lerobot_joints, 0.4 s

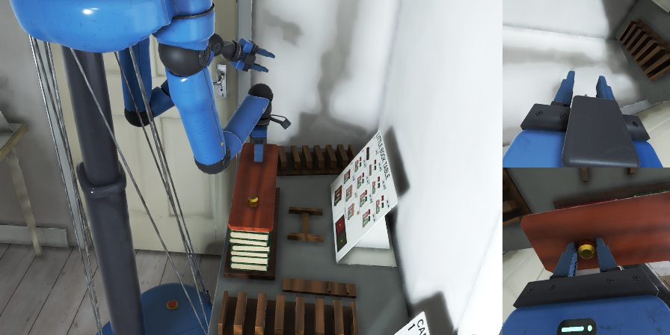R joints -39 11 94 0 -106 -114, 410 50 232, 0 0 -100, -46 -89 0, 38. L joints 4 -9 140 4 -65 -94, 526 235 475, 91 0 -42, -42 2 -91, 43. Torso joints 831. Base. Camera -271 -1291 1209, 36 74 -57, 90 -43 2
{"right_j1.pos": -38.8, "right_j2.pos": 11.3, "right_j3.pos": 94.1, "right_j4.pos": 0.2, "right_j5.pos": -105.5, "right_j6.pos": -113.5, "right_grip.pos": 41, "left_j1.pos": 4.3, "left_j2.pos": -9.3, "left_j3.pos": 139.8, "left_j4.pos": 4.1, "left_j5.pos": -65.4, "left_j6.pos": -94.4, "left_grip.pos": 46, "t1.pos": 830.6, "forward.pos": 0.0, "left.pos": 0.0, "turn_left.pos": 0.0}

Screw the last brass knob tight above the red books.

{"right_j1.pos": -38.9, "right_j2.pos": 11.3, "right_j3.pos": 94.3, "right_j4.pos": 0.1, "right_j5.pos": -105.7, "right_j6.pos": -161.4, "right_grip.pos": 41, "left_j1.pos": 4.3, "left_j2.pos": -9.3, "left_j3.pos": 139.8, "left_j4.pos": 4.1, "left_j5.pos": -65.4, "left_j6.pos": -94.5, "left_grip.pos": 46, "t1.pos": 830.6, "forward.pos": 0.0, "left.pos": -0.1, "turn_left.pos": 0.0}
